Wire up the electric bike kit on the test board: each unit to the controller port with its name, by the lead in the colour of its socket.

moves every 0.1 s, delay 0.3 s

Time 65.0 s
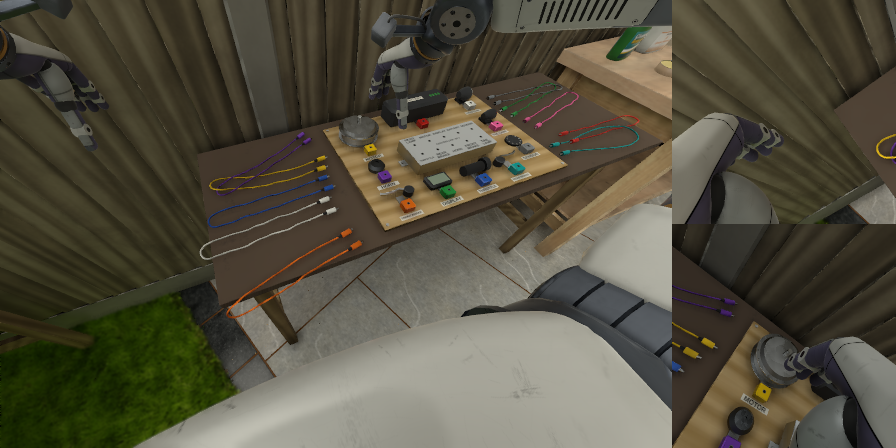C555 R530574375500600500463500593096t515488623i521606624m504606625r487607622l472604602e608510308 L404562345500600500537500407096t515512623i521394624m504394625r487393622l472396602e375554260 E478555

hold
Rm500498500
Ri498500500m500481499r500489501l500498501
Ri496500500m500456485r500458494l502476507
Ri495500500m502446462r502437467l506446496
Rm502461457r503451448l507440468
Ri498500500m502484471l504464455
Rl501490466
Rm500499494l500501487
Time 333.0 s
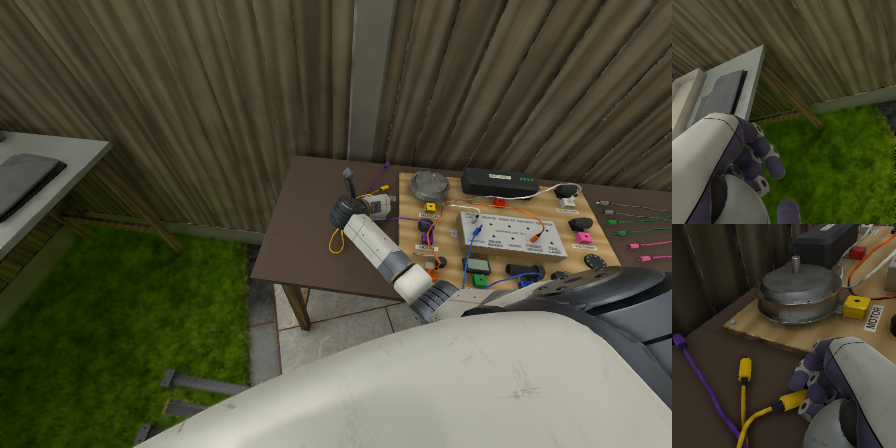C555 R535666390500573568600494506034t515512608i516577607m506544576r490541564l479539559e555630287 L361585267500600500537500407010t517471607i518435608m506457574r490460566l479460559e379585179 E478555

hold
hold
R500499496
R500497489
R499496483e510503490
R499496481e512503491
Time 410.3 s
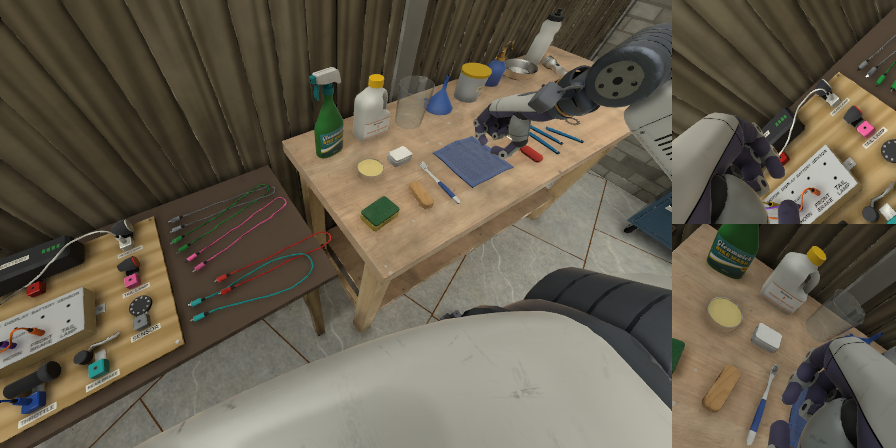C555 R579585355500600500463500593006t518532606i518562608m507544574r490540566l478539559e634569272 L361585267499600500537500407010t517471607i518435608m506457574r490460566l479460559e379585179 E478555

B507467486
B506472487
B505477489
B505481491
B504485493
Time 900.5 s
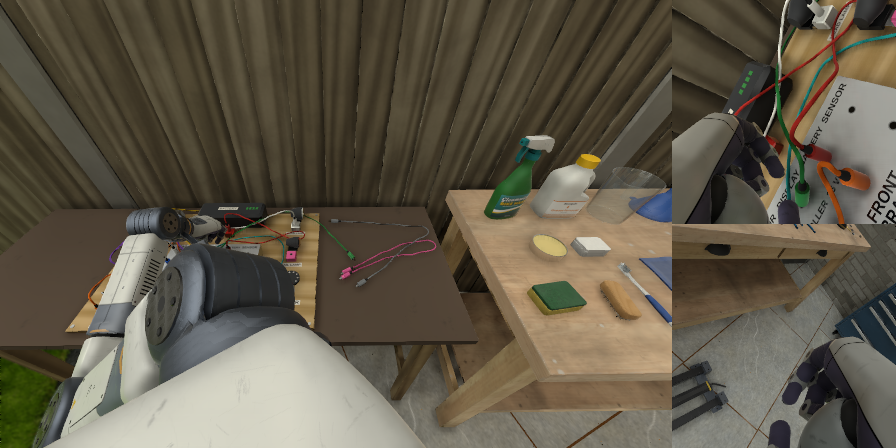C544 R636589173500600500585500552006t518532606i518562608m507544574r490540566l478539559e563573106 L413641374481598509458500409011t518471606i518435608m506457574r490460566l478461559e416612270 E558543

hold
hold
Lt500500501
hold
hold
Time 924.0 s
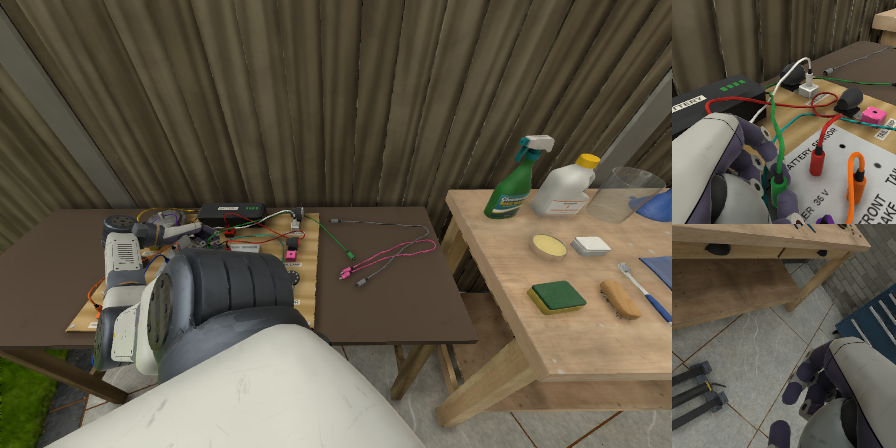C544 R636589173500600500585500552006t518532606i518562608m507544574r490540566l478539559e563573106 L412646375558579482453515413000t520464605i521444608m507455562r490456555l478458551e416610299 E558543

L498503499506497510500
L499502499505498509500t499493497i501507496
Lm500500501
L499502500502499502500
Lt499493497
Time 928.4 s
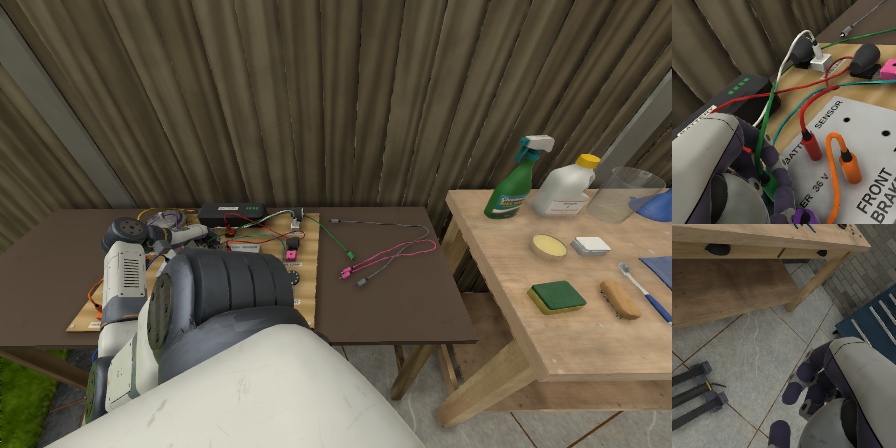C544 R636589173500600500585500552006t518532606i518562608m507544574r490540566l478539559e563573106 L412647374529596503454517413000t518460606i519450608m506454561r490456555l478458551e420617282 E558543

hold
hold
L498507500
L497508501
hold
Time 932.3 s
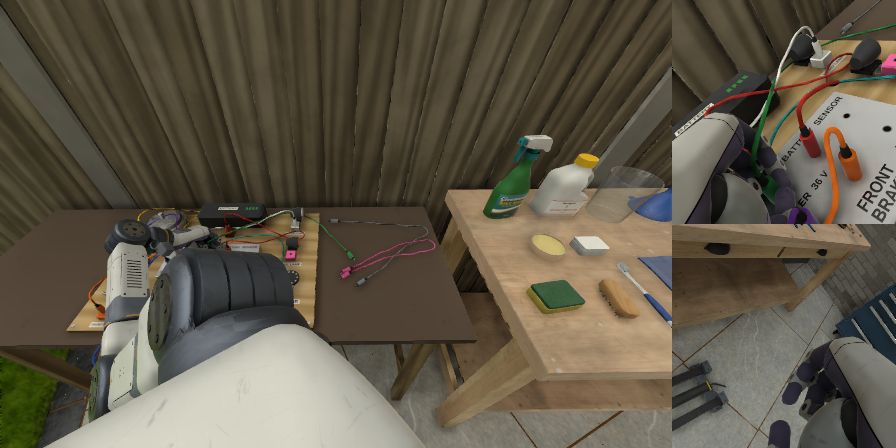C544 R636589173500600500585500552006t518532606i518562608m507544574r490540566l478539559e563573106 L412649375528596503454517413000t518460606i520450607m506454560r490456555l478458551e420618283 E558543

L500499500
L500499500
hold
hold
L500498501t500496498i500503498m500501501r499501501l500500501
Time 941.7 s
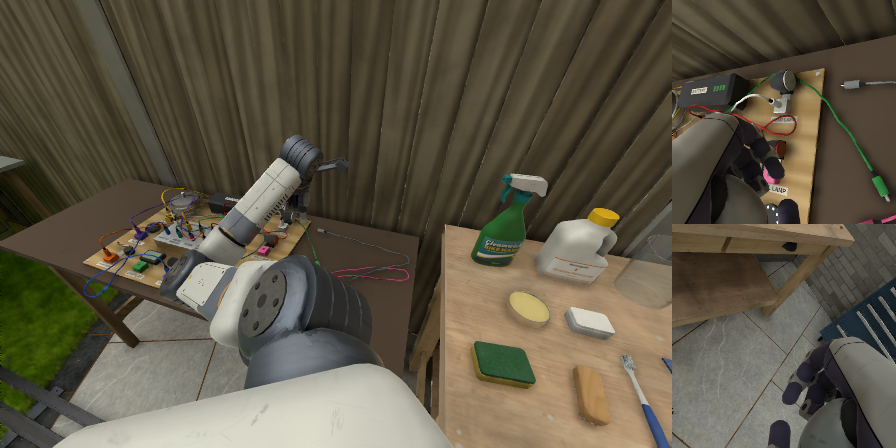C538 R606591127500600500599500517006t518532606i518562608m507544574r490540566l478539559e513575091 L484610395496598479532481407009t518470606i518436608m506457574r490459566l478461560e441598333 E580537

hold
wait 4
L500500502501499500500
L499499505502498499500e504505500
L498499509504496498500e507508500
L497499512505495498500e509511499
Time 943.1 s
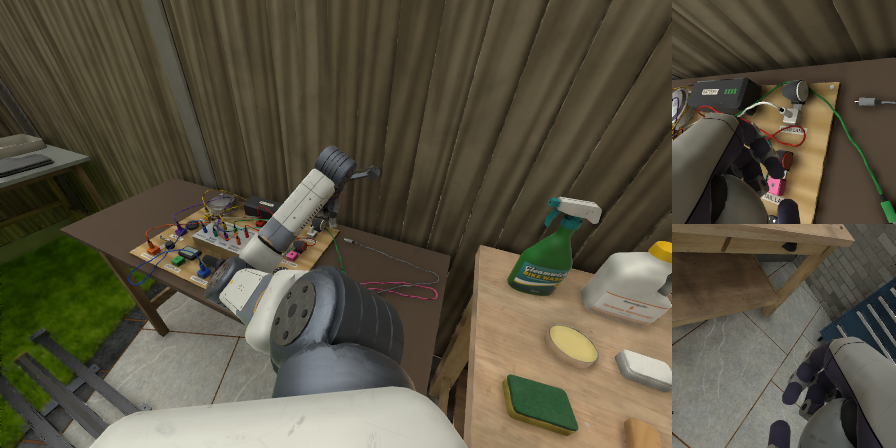C536 R597592118500600500600500509006t518532606i518562608m507544574r490540566l478539559e502576090 L497609401499599487532488406009t518470606i518436608m506457574r490459566l478461560e453603337 E585536

L487502519508485496500e527522499
L486504518508484497500e530522498
L484505517507482498500e535522499
L484507515506481498500e540520499
L484512511504481498500e542519499
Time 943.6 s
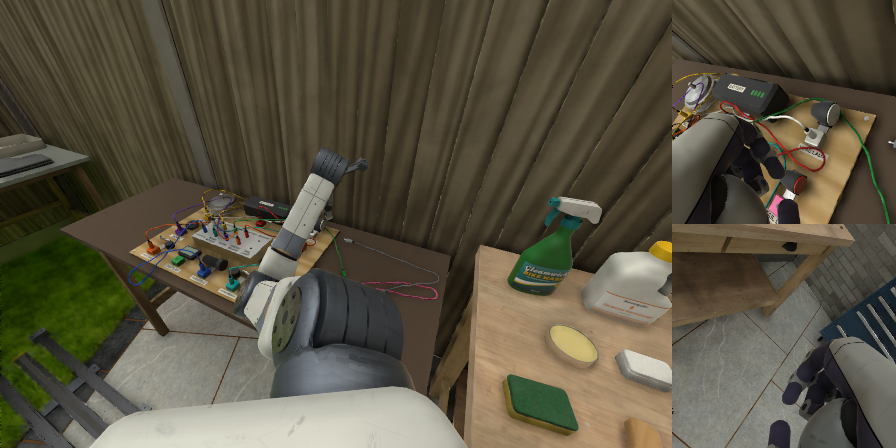C536 R597592118500600500600500509006t518532606i518562608m507544574r490540566l478539559e502576090 L492609411507600501551497414009t518470606i518436608m506457574r490459566l478461560e464612337 E585536

L485514507502480499500e545517499
L487517503500480500500e548514500
L490518500498480501500e551510500
L493520496496481501500e553506500
L497520492494482502500e553502499
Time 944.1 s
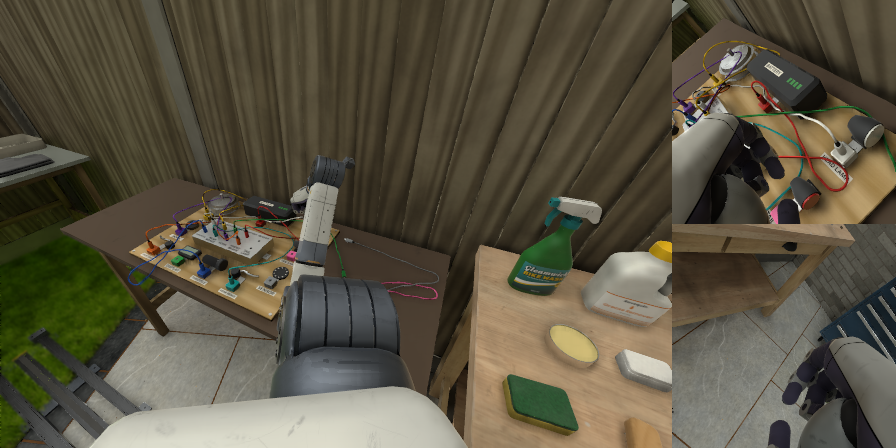C536 R597592118500600500600500509006t518532606i518562608m507544574r490540566l478539559e502576090 L484614418509599510576500435009t518470606i518436608m506457574r490459566l478461560e484622336 E585536

L502521489492483502500e554498499
L507519486490484502500e554494500
L511516484489486503500e553489500
L514513483488488503500e552486499
L518510483487490504500e550482499
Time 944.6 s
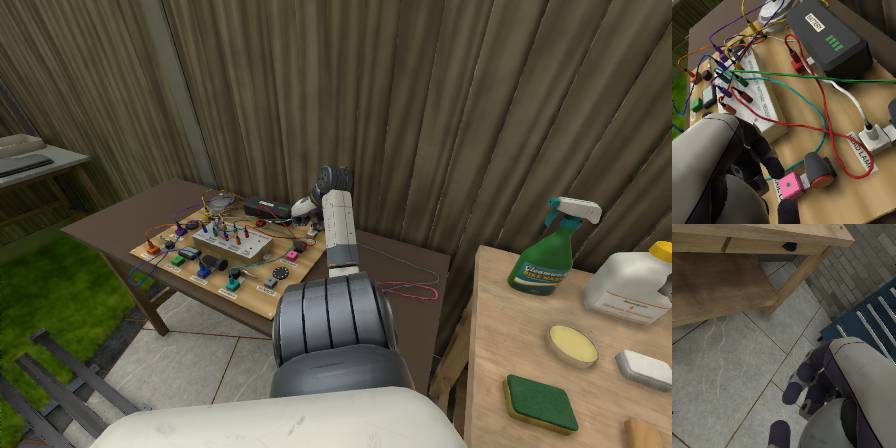C536 R597592118500600500600500509006t518532606i518562608m507544574r490540566l478539559e502576090 L482625414505600503592497462009t518470606i518436608m506457574r490459566l478461560e509624336 E585536

L520507483487492504500e546479499
L522502483487494504500e544476499
L522498484487496503500e541474499
L522495485487497503500e536474500
L522492487488498504500e532473500
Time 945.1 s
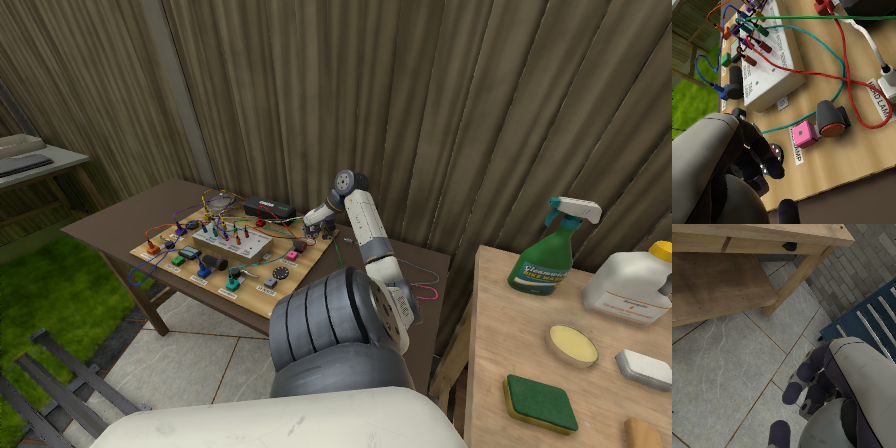C536 R597592118500600500600500509006t518532606i518562608m507544574r490540566l478539559e502576090 L490630405500599483598496480009t518470606i518436608m506457574r490459566l478461560e534617336 E585536

L521489488489500504500e529473499
L519488490490501503500e525474499
L516487492491501502500e521475500
L515488493492501502500e518477500
L513488495493501502500e515479499
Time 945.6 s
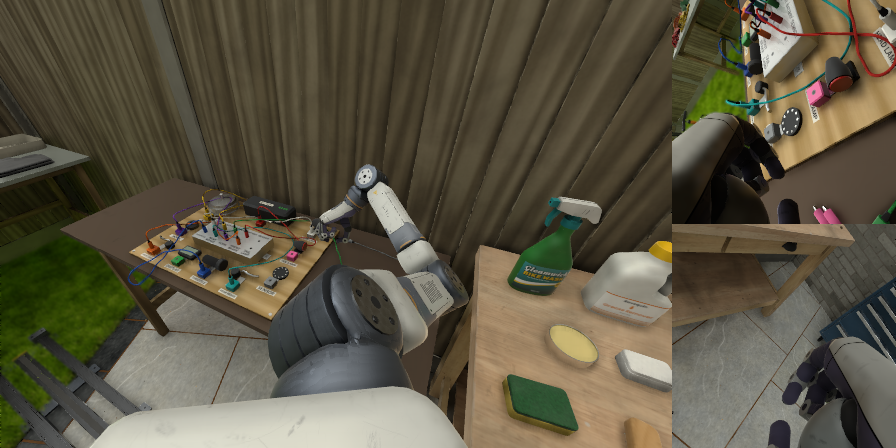C536 R597592118500600500600500509006t518532606i518562608m507544574r490540566l478539559e502576090 L501626397496593463599498483009t518470606i518436608m506457574r490459566l478461560e552604335 E585536

L511489496494501502500e512483499
L508490497495501502500e509486500
L506493498497501501500e507490499
L504495499498501501500e504493499
hold
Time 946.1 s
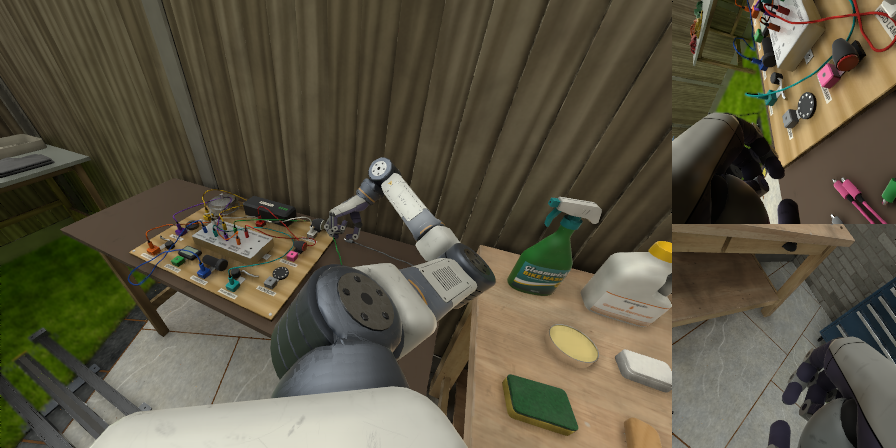C536 R597592118500600500600500509006t518532606i518562608m507544574r490540566l478539559e502576090 L507620394492587452598499482009t518470606i518436608m506457574r490459566l478461560e561593335 E585536

hold
hold
hold
L500511500
L500522500
L500533500
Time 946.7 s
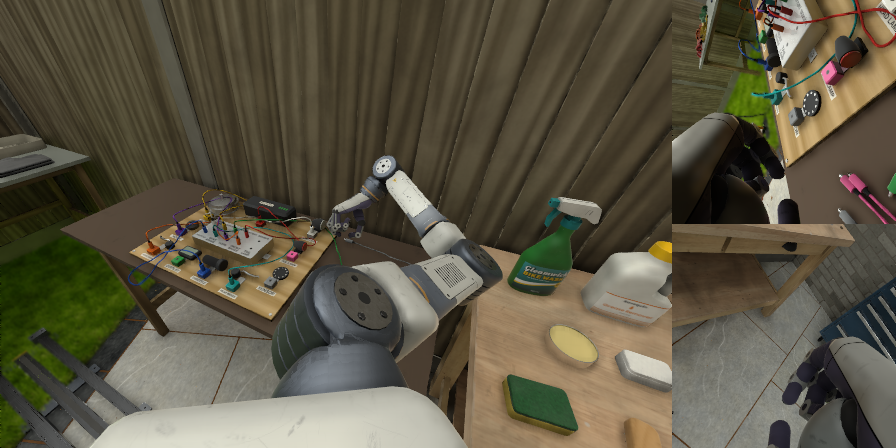C536 R597592118500600500600500509006t518532606i518562608m507544574r490540566l478539559e502576090 L509618393490586450598500481009t518470606i518436608m506457574r490459566l478461560e563590335 E585536

L500537500
L500539500
L500537500
L500532500
L500524500
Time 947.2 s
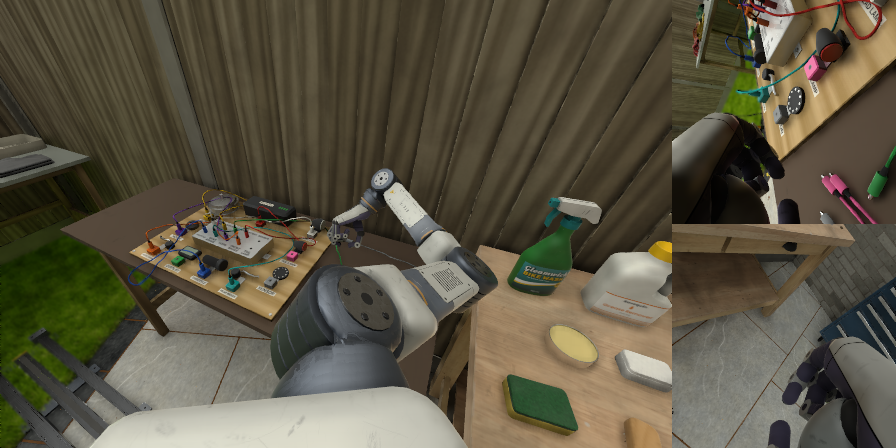C536 R597592118500600500600500509006t518532606i518562608m507544574r490540566l478539559e502576090 L509629393490586450598500481009t518470606i518436608m506457574r490459566l478461560e561595333 E585536

L500513500
hold
L500500500
hold
hold
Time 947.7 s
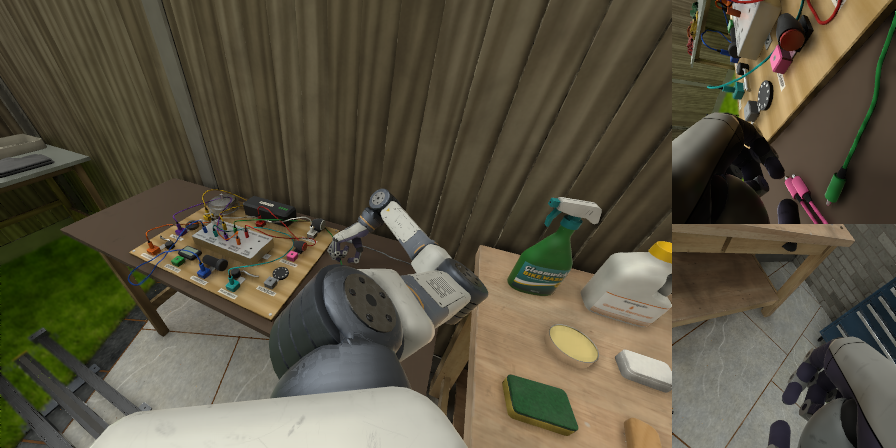C536 R597592118500600500600500509006t518532606i518562608m507544574r490540566l478539559e502576090 L509643393490586450598500481009t518470606i518436608m506457574r490459566l478461560e558600332 E585536

L500504500497497500500
L500508500493494500500
L500513500489491500500
L499516501487489500500e478492528
L499518500485488500500e473488533
L499518500485488500500e468487534
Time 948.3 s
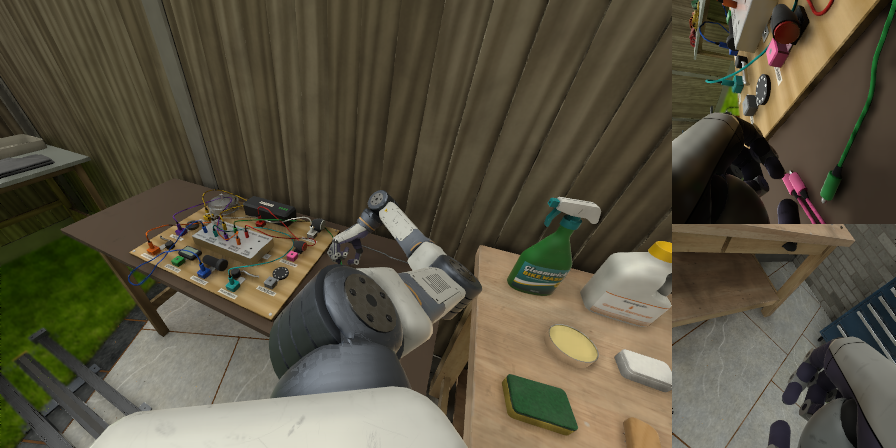C536 R597592118500600500600500509006t518532606i518562608m507544574r490540566l478539559e502576090 L509645393493583445599499486009t518470606i518436608m506457574r490459566l478461560e557600334 E585536

L500518500487489500500e464491530
L500517500490491500500
L500516500494495500500
L500515500
L501510500
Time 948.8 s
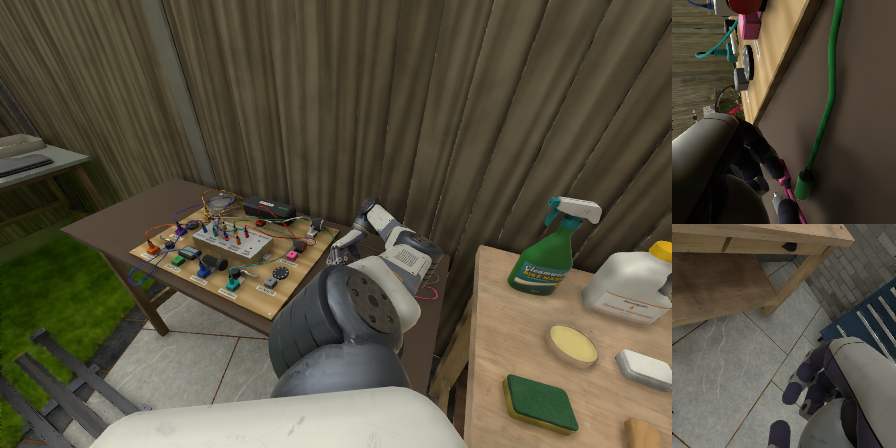C536 R597592118500600500600500509006t518532606i518562608m507544574r490540566l478539559e502576090 L509653392505568427600499505009t518470606i518436608m506457574r490459566l478461560e543595349 E585536

L501504500500500500500
hold
hold
Lt501496501i501504501
hold
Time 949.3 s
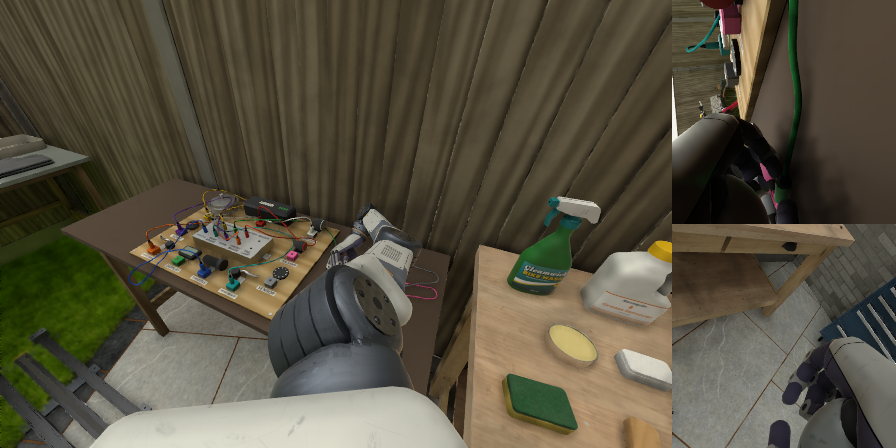C536 R597592118500600500600500509006t518532606i518562608m507544574r490540566l478539559e502576090 L509657393506565425600500508009t517470606i518436607m506457574r490459566l478461560e534596354 E585536

Li501505500
Lt500497500i500505500
Li500505500
Li501505500
Lt501503500i501506500
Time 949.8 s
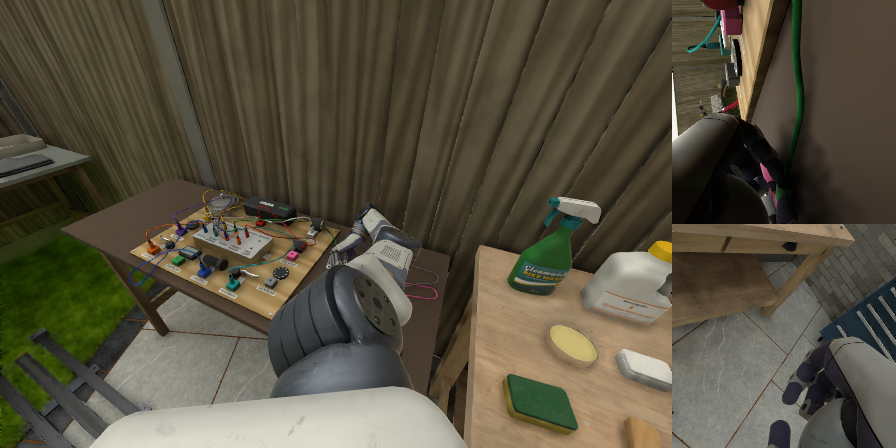C536 R597592118500600500600500509006t518532606i518562608m507544574r490540566l478539559e502576090 L509657393506565425600500509005t517467607i518438608m506457574r490459566l478461560e534595354 E585536

Lt501497497i501505497
Lt502485491i503515490m500500498r500500498l501500498
Lt503474483i505522483m500500497r500500497
L502503500t504473481i505525481m500500497r500500497l501500497
L502501501t504473480i505526480m500500497r500500497
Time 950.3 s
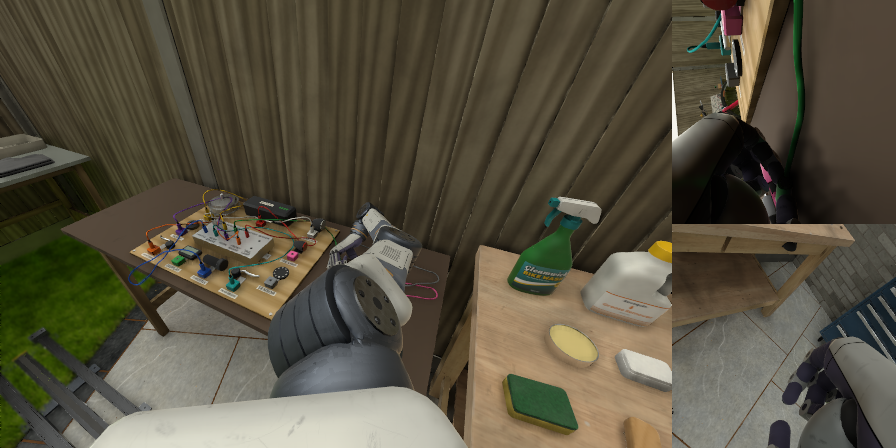C536 R597592118500600500600500509006t518532606i518562608m507544574r490540566l478539559e502576090 L509657393506565425600500509002t518466605i518442607m506457574r490459566l478461560e534595354 E585536

L502497500m500500497r500500497l501500497
L501491500m500500497r500500497
L500485499t505475481i506526480m500500497r500500497l500500498
L500481499t504478485i505523484m500500497l500500498e514490499
L500481499t503482488i504519487m500500497r500499497l500500498e515486500
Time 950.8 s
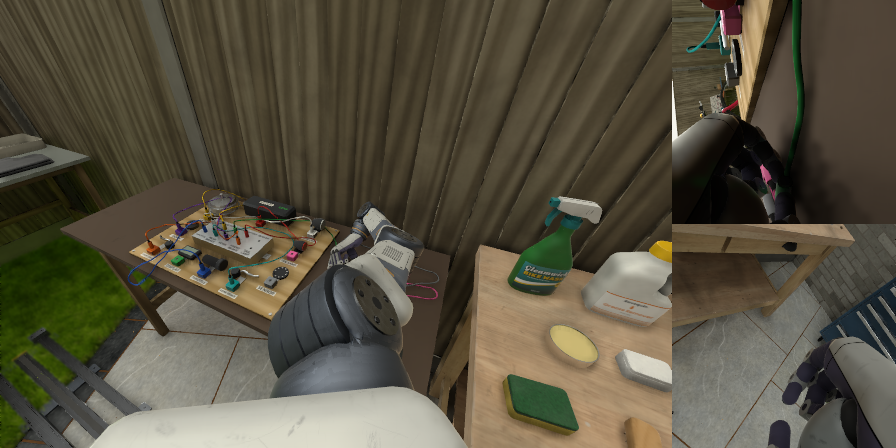C536 R597591118500600500600500509006t518532606i518562608m507544574r490540566l478539559e502576090 L509656392507565424600500509000t517464606i519441608m507457569r490459561l479461555e535595353 E585536

L500488500t501486491i503515491m500500497l500499498
Lt501487492i503513492m500500497r500499497l500499498
Lm500499498r499499498
hold
L500499500m500498500r499498500l500499500
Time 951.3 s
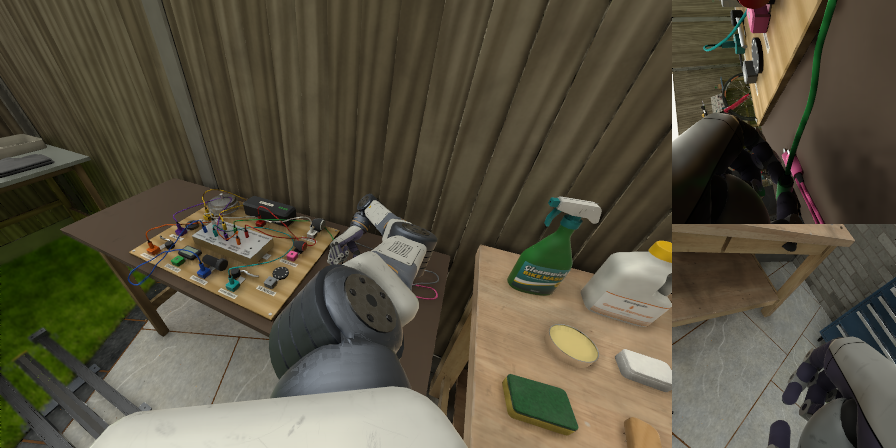C536 R597592118500600500600500509006t518532606i518562608m507544574r490540566l478539559e502576090 L509649392507565425600499508001t519465607i518441608m507457564r490459557l479460552e541591352 E585536

L500496503503500500500
L499491509508501499500
L498484515513502499500
L498478519517502499500
L498475522520502499500
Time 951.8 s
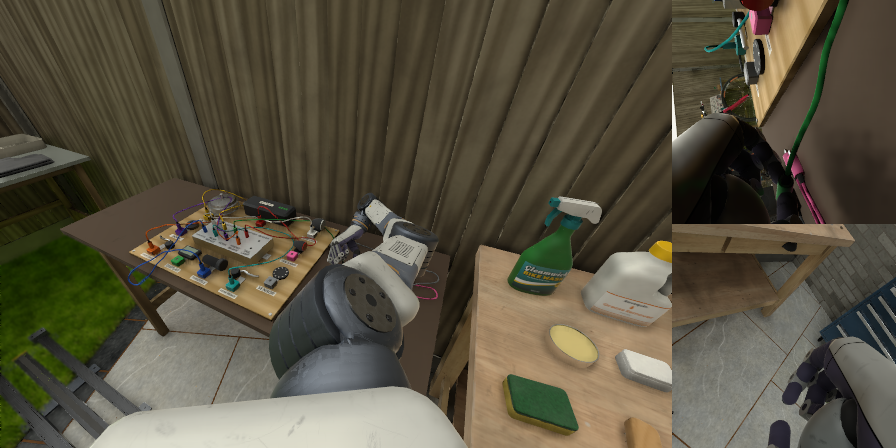C536 R597592118500600500600500509006t518532606i518562608m507544574r490540566l478539559e502576090 L509648393507567426600499508002t519465606i518442608m507454563r490457556l478459551e541591352 E585536

L497474523521502499500
L497474523521503499500
L496474524521503500500e516486494
L496475524521503500500
L496474525521502499500
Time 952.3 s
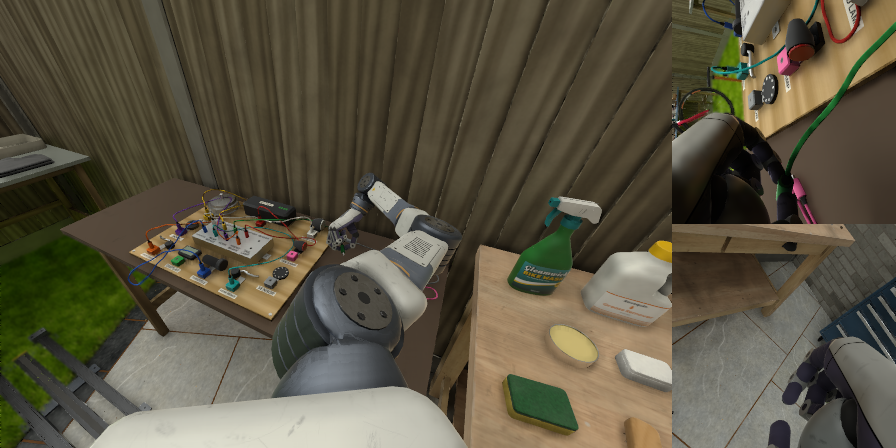C536 R597592118500600500600500508006t518532606i518562608m507544574r490540566l478539559e502576090 L508638404506586450600495504002t519465606i518442608m507454563r490457556l478459551e550585349 E585536

L495474526521503499500
L495474527521503499500
L494474528521503499500
L493472529521502499500
L492472530521502499500t500487492
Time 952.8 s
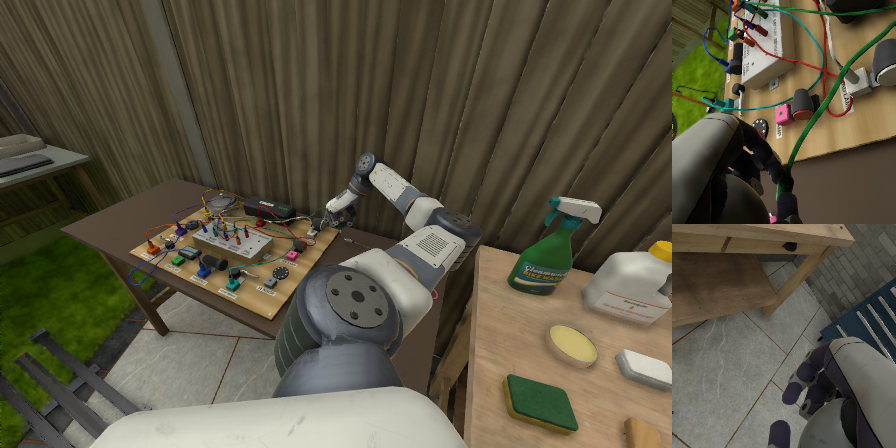C536 R597592118500600500600500509006t518532606i518562608m507544574r490540566l478539559e502576090 L506625418506598483600493497002t519465606i518442608m507454563r490457556l478459551e556579347 E585536

L492473531521502500500
L492473531521503500500t500485491i503515491
L492473531521503499500e499493503
L489472531521503499500t501484490i503516490
L485471532521502499500t502481488i504519487
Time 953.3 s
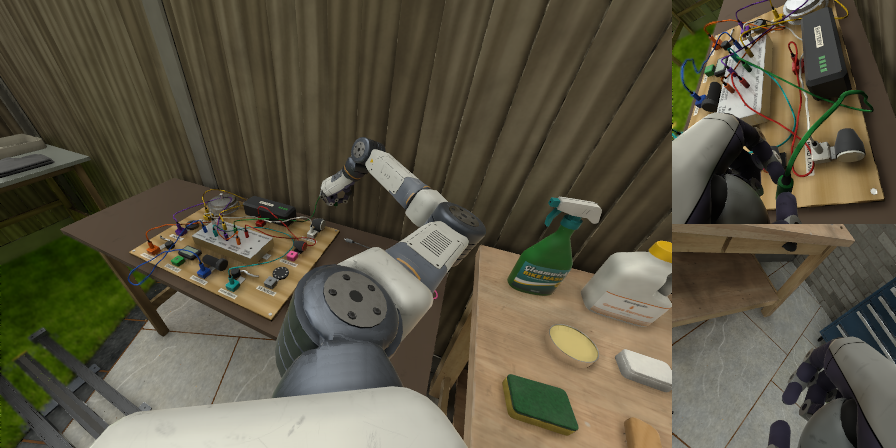C536 R597592118500600500600500509006t518532606i518562608m507544574r490540566l478539559e502576090 L503612434507598518599494490002t518465606i518441608m507454563r490457556l478459551e557577347 E585536

L480470532521502499500t503479486i504521485
L475469532519502499500t504476483i505523482
L470470530517502499500t505474480i506525479
L464472527515502500500t505473479i506526478
L458481518511502500500
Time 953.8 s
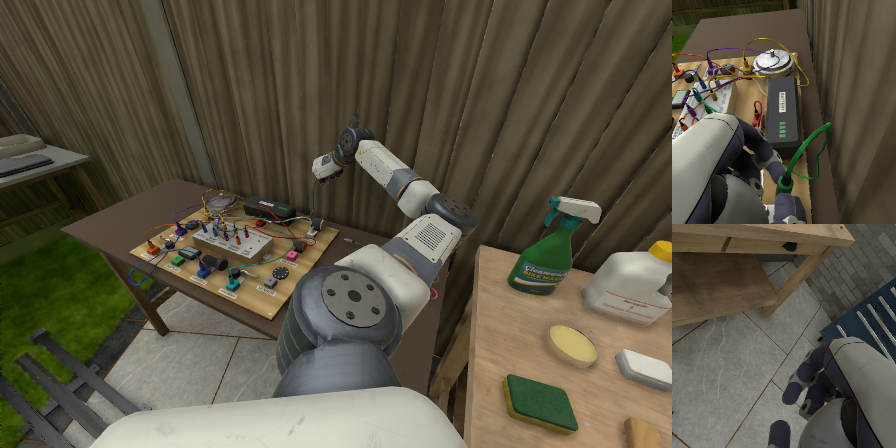C536 R597592118500600500600500509006t518532606i518562608m507544574r490540566l478539559e502576090 L496597451511586550599497484002t517465606i519441608m507454563r490457556l478459551e554574350 E585536

L452491508507501500500
L448500499504500500500
L447506494t504476483i505524481m500500499r500500499l500499499
L453508492501500500500t503480487i504521485m500500498r500499498
L462507493t502484490i503518488l500499498
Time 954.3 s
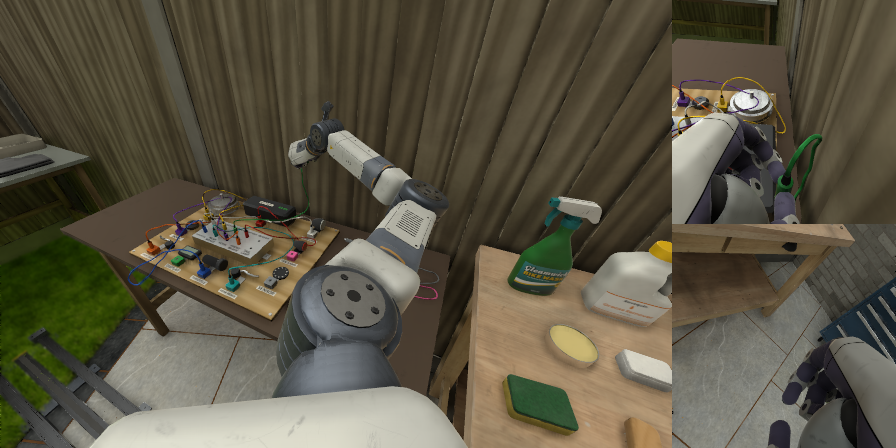C536 R597592118500600500600500509006t518532606i518562608m507544574r490540566l478539559e502576090 L476587461513575565598500481001t517464606i519441608m507454563r490457556l478459551e543570358 E585536

L475505495t502488492i502514491l500500499
L488502498
hold
L501500500t503489494m500500501r500500501l501500501
hold
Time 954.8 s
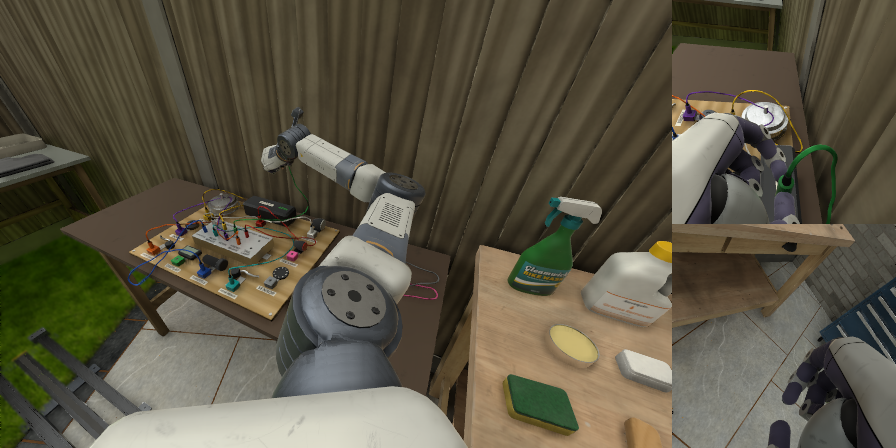C536 R597592118500600500600500509006t518532606i518562608m507544574r490540566l478539559e502576090 L457590458513574566598500481001t517464605i522442609m507454561r490456554l477458549e533569363 E585536

hold
hold
hold
hold
hold
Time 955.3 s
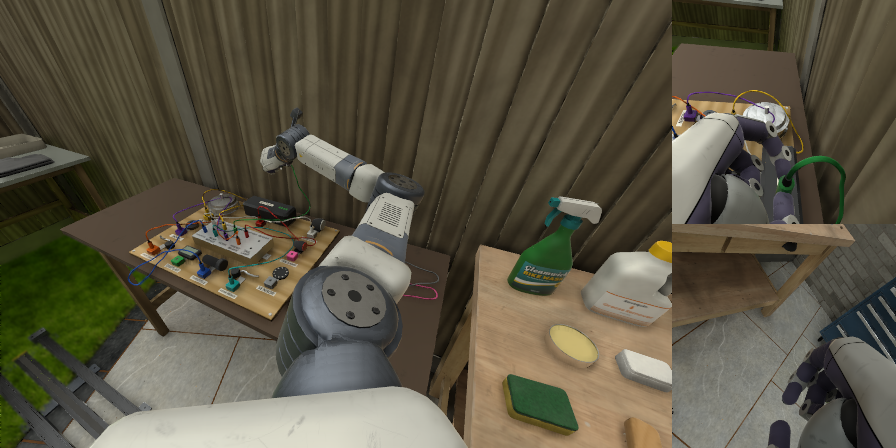C536 R597592118500600500600500509006t518532606i518562608m507544574r490540566l478539559e502576090 L457590458513574566598500481000t516464605i524442608m507454562r490456555l478458550e533569363 E585536

Lt504488494i497514490m500500501r500501500 B500500504
B500500514
B500500530
B500500545
B500500559
B500500567
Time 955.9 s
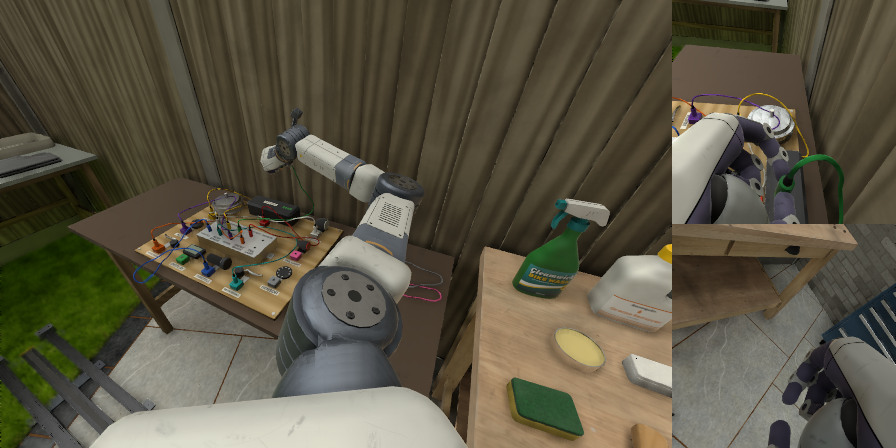C536 R597592118500600500600500509006t518532606i518562608m507544574r490540566l478539559e500576090 L457590458513574566598500481001t517464605i522442608m507454563r490457556l478458550e534569363 E585536

Lt505488494 B500500572
B500500573
B500500569
B500500564
B500500554
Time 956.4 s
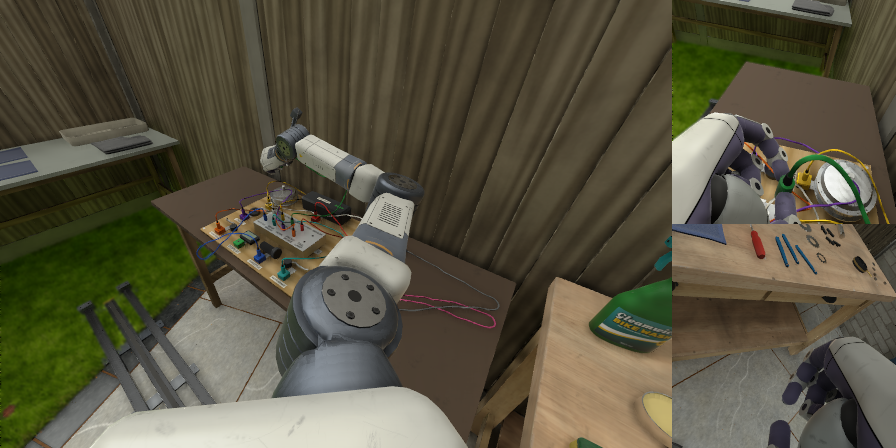C536 R597592118499600500600501509006t518532606i518562608m507544574r490540566l478539559e498576090 L457590458513574566598500481001t518465606i522442608m507454563r490457556l478458550e536569362 E585536

B500500539
B500500524
Li499513492
hold
hold
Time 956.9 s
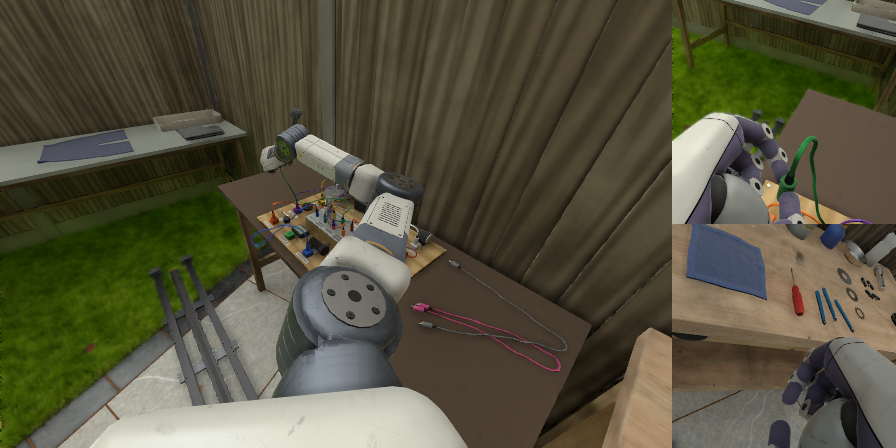C536 R597591118499600500600501509006t518532606i518562608m507544574r490540566l478539559e501576090 L457590458513574566598500481002t521465607i522443608m507454563r490457556l478458550e534569363 E585536

hold
hold
hold
hold
hold
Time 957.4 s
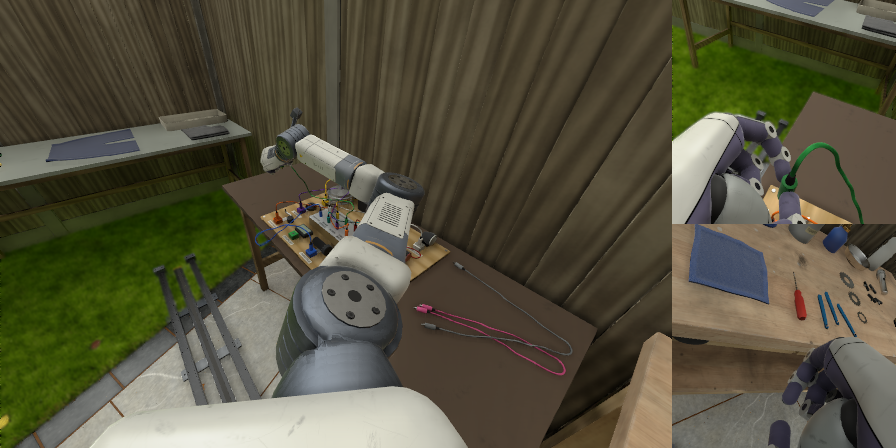C536 R597592118500600500600500509006t518532606i518562608m507544574r490540566l478539559e502576090 L457590458513574566598500481002t521465607i523443608m507454563r490457556l478458550e533569363 E585536

hold
hold
hold
Lt502486492i498513491
hold
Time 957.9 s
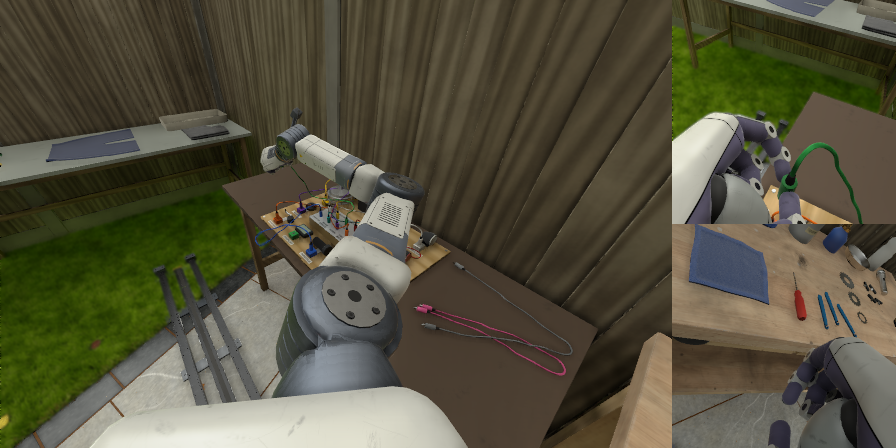C536 R597592118500600500600500509006t518532606i518562608m507544574r490540566l478539559e502576090 L457590458513574566598500481002t521465607i523443608m507454563r490457556l478458550e533569363 E585536

hold
Li501511493
hold
L500502499500501500500
L500511495500505500500
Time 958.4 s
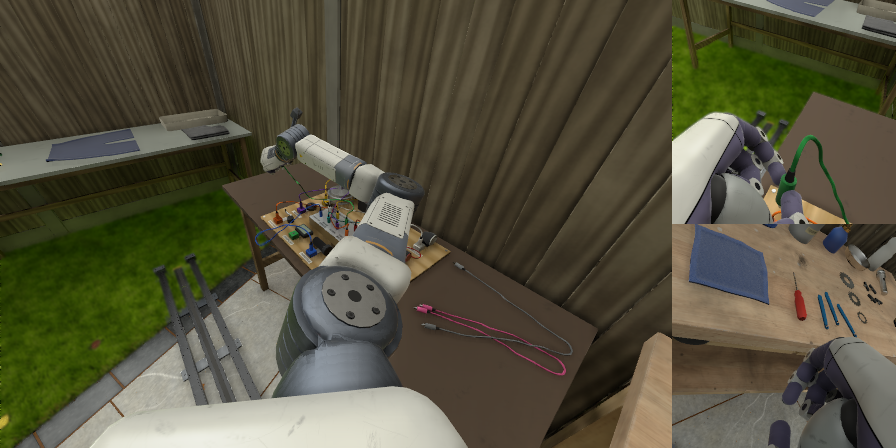C536 R597592118500600500600500509006t518532606i518562608m507544574r490540566l478539559e502576090 L457590458513574566598500481002t522466607i519443607m507454563r490457556l478458550e533569363 E585536

L500522490500510500500
L500534485500515500500
L500540483500518500500
L500543482500519500500t499483489i503513492
L499541482500520500500t499480487i503516490
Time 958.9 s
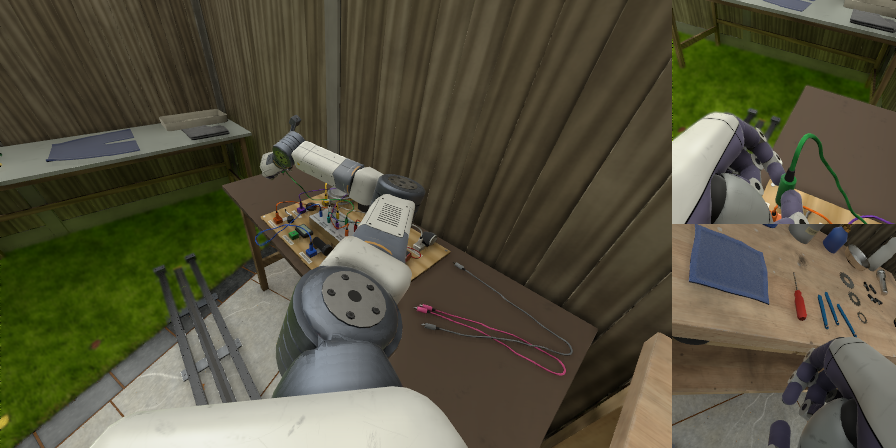C536 R597592118500600500600500509006t518532606i518562608m507544574r490540566l478539559e502576090 L457596456519574564596500472002t522465607i519443607m507454563r490457556l478458550e533569363 E585536

L499537483500520500500t500477485i504518488
L500532484501520500500t500475482i505520486
L500534483501519500500t500473479i505523483
L500536483500517501500t501472477i506524481
L500538484500512501500t501470476i507526480
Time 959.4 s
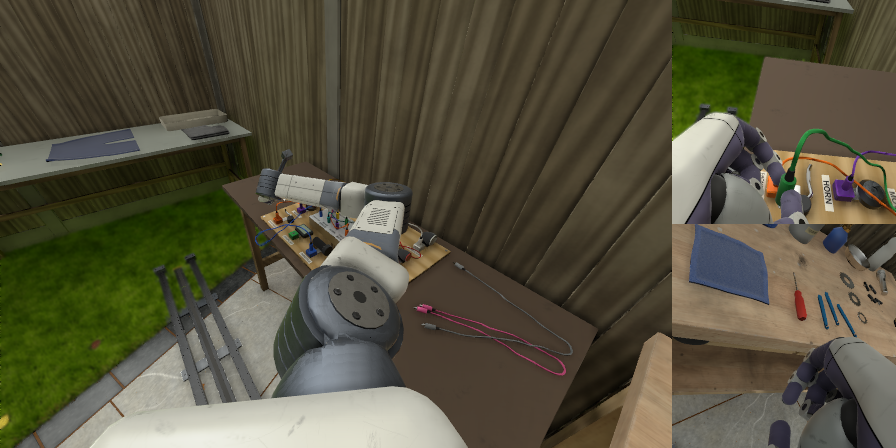C536 R597592118500600500600500509006t518532606i518562608m507544574r490540566l478539559e502576090 L458616447539574555582499443001t522465607i519443607m507454563r490457556l478458550e529573364 E585536

L501538486500508500500i506526480
L501533488500505500500t499473478
L500526490499504500500
L500515494t498475480i506525481
Lt498478484i505523484m500500499r500499499
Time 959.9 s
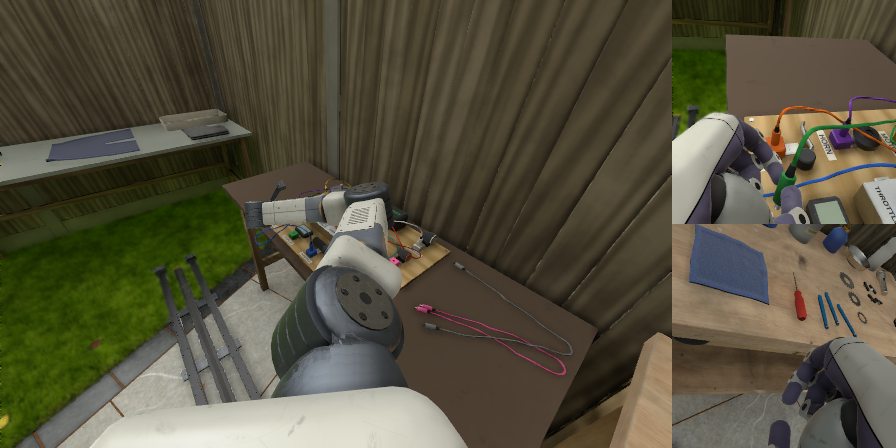C536 R597592118500600500600500509006t518532606i518562608m507544574r490540566l478539559e502576090 L459633439550573546567500426000t524462606i518442608m507454563r490457556l478458550e521574366 E585536

Lt497481487i504520487m500500497r500499498l500499499
Lt497485490i504517490m500500498
Lt497486491i503516491r499500500
Lm500500501r500500501l500501501
hold
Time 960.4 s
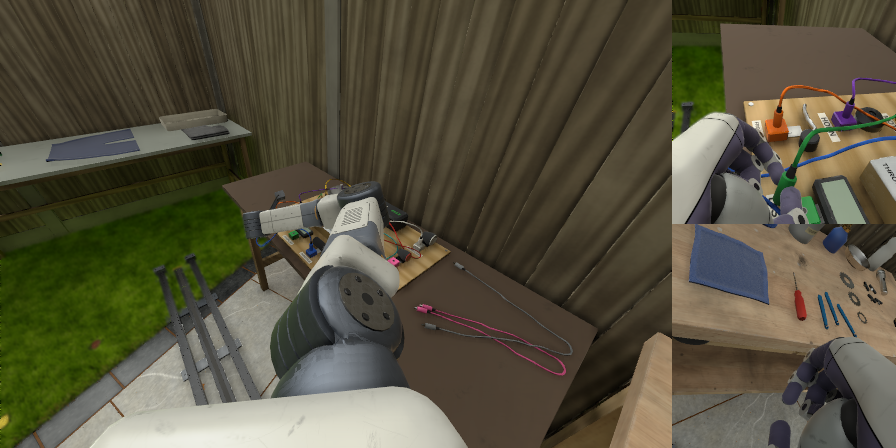C536 R597592118500600500600500509006t518532606i518562608m507544574r490540566l478539559e502576090 L459639437551574544565500424000t523463607i518442608m507454561r490456554l478457550e518575366 E585536

hold
hold
L501500501501500500500
L503503503505500499500
L506505505509500497500
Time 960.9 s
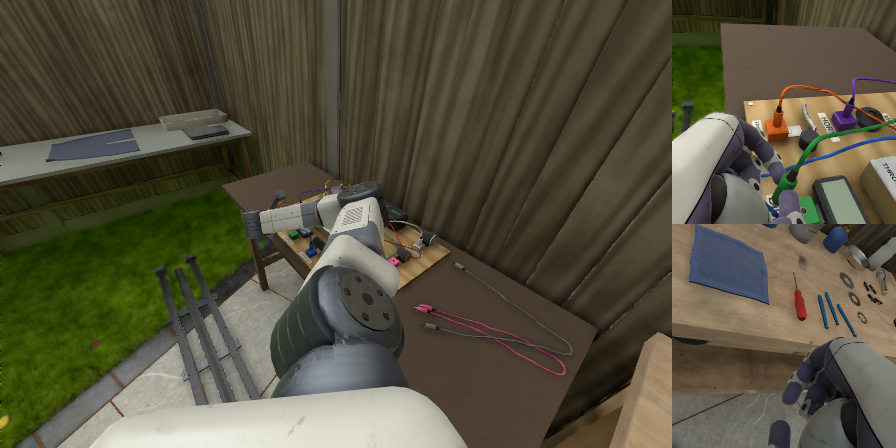C536 R597592118500600500600500509006t518532606i518562608m507544574r490540566l478539559e502576090 L459639437551574544565500424001t521464607i519442609m507454561r490456555l477458550e518575366 E585536

L508506507511500496500e481479507
L508507507511500496500e468464510
L507508506511500496500e461465508
L507508505510500496500e460478505
L506507505509500497500e465487501
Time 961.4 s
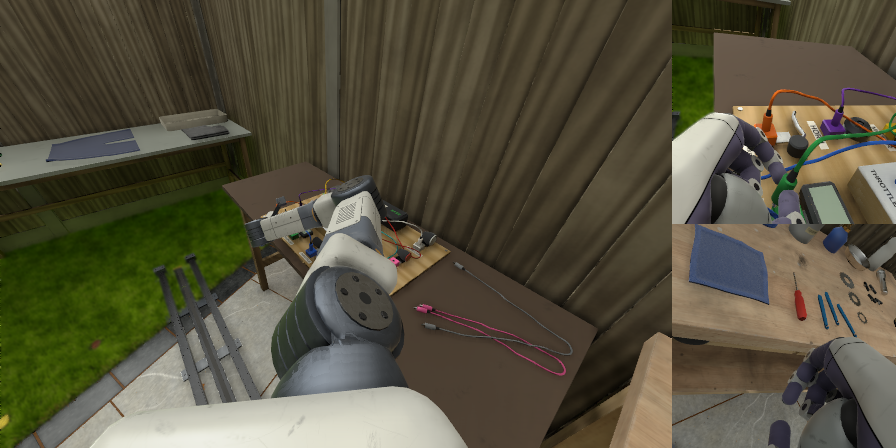C536 R597592118500600500600500509006t518532606i518562608m507544574r490540566l478539559e502576090 L461640439554566552565506424001t520464607i519442609m507454561r490456555l477458550e515572367 E585536

L505506503505500498500
hold
hold
hold
hold
